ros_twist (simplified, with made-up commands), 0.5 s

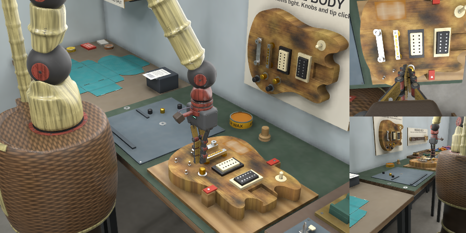R 400 -275 933, 0 0 -100, 14 -99 0, 0. Base. Camera -166 -1270 1695, 38 79 -47, 90 -44 -2

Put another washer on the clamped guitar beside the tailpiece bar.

twist: {linear: {x: 0.035, y: 0.243, z: 0.011}, angular: {x: -0.02, y: -0.01, z: 0.45}}
gripper: {position: 0.036}
cmd_vel: {linear: {x: 0.000, y: 0.000}, angular: {z: 0.000}}
